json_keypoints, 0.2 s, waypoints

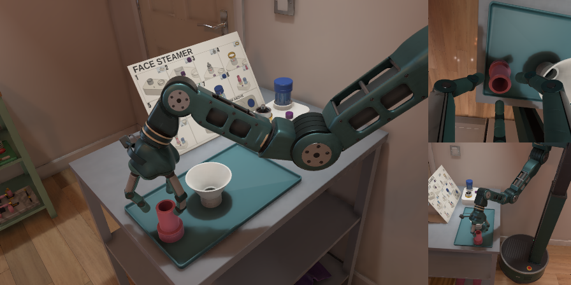R 329 497 105, 0 0 -100, -10 -99 0, 63, tips 0 -39 152, 35 20 153, -34 20 153. Base. Camera -226 585 601, 78 -30 -55, -41 -91 -9
{"arm": {"points": [328.8, 497.7, 224.9, 333.1, 538.3, 104.7, 324.8, 456.1, 105.1], "thumb": [0.0, -38.9, 152.5], "index": [34.7, 20.0, 152.7], "middle": [-34.5, 19.9, 152.8]}, "base": [0.0, 0.0, 0.000]}

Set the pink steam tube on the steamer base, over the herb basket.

{"arm": {"points": [328.3, 497.3, 214.0, 332.3, 532.9, 93.9, 324.9, 460.8, 94.1], "thumb": [0.0, -33.8, 152.5], "index": [29.6, 17.0, 152.7], "middle": [-29.4, 16.9, 152.8]}, "base": [0.0, 0.0, 0.001]}
